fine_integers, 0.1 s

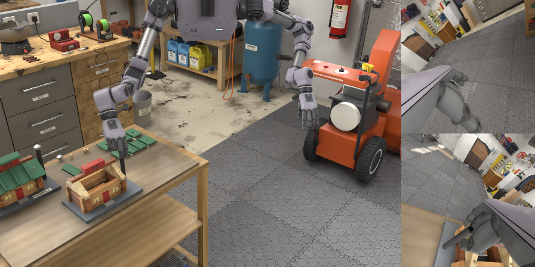R 606 -386 907, 7 1 -100, 92 40 7, 29, tips 15 25 125, 22 69 125, 5 69 126, -11 41 64, -27 38 58. L 302 443 849, 0 0 -100, -100 0 0, 96, tips 15 12 123, 26 -105 124, 5 -106 125, -16 -106 122, -40 -102 103. Base. Camera 1980 -159 1755, -87 6 -49, 7 100 -1
60632,-38577,90668,16960,25825,761,2867,1500,2495,12470,2241,6862,12543,500,6861,12550,-1140,4071,6412,-2706,3759,5841,30246,44336,84877,-22217,22200,-20,9600,1503,1200,12308,2592,-10543,12443,500,-10620,12530,-1612,-10633,12168,-3972,-10203,10318,0,0,0

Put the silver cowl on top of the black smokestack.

60632,-38574,92032,16958,25822,761,2869,1513,2513,12476,2274,6905,12519,500,6847,12554,-1151,4034,6572,-2758,3756,5883,30248,44336,84879,-22219,22200,-25,9600,1503,1196,12309,2592,-10542,12444,500,-10618,12530,-1612,-10633,12168,-3972,-10202,10319,-5,-19,1
